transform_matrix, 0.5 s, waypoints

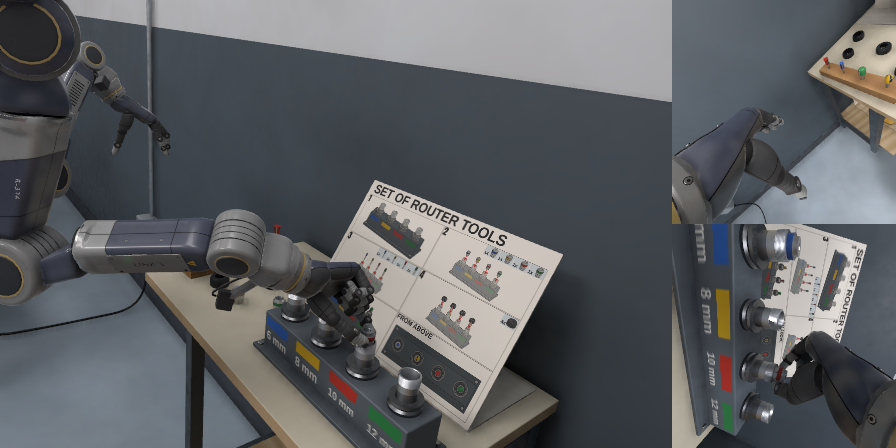R 437 -472 134, 39 -68 -62, 86 50 -1, 10, tips 15 28 124, 15 62 125, 6 45 62, -10 43 56, -22 42 51. L 383 339 219, 0 0 -100, -98 19 0, 96, tips 15 12 123, 21 -106 124, 4 -106 125, -13 -107 122, -28 -104 102. Base. Camera -28 -929 529, 61 72 -34, 78 -61 11
right matrix: -0.316 0.863 0.394 0.437 0.531 0.504 -0.681 -0.472 -0.786 -0.006 -0.618 0.134; gripper: 0.010; thumb: 0.015 0.028 0.124; index: 0.015 0.062 0.125; middle: 0.006 0.045 0.062; ring: -0.010 0.043 0.056; little: -0.022 0.042 0.051
left matrix: -0.192 -0.981 0.000 0.383 -0.981 0.192 -0.002 0.339 0.002 0.000 -1.000 0.219; gripper: 0.096; thumb: 0.015 0.012 0.123; index: 0.021 -0.106 0.124; middle: 0.004 -0.106 0.125; ring: -0.013 -0.107 0.122; little: -0.028 -0.104 0.102
base: 0.000 0.000 0.000

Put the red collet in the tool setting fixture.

right matrix: -0.315 0.863 0.394 0.437 0.531 0.505 -0.681 -0.471 -0.787 -0.005 -0.617 0.130; gripper: 0.000; thumb: 0.015 0.036 0.122; index: 0.016 0.055 0.123; ring: -0.011 0.043 0.055; little: -0.021 0.041 0.051
left matrix: -0.192 -0.981 -0.001 0.383 -0.981 0.192 -0.004 0.339 0.004 0.000 -1.000 0.219
